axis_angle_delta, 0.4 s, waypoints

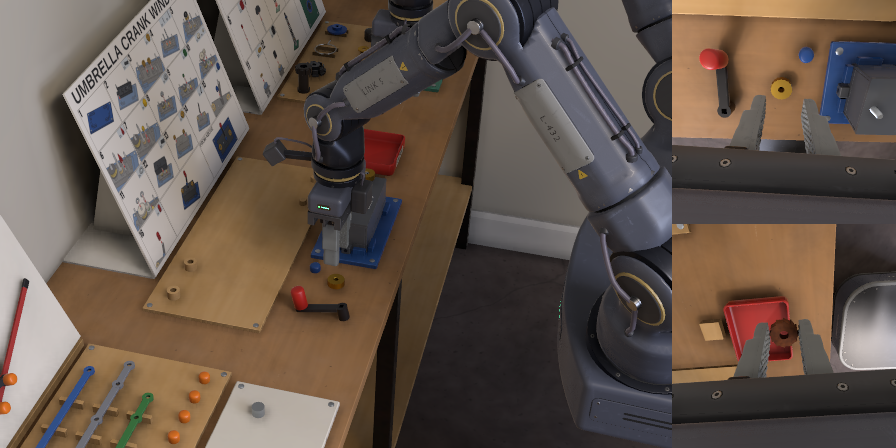R 494 -353 110, 0 0 -100, -100 -3 0, 26. L 494 33 60, 0 0 -100, -2 -100 0, 33. Base. Camera 147 1218 1010, 23 -77 -59, -96 -29 1

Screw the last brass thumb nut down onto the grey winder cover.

right position: 0.0 0.0 0.0; gripper: 1.7
left position: -0.1 0.3 -5.0; rotation: 0.03 0.06 1.00 3.1
base: 0.0 0.0 0.0
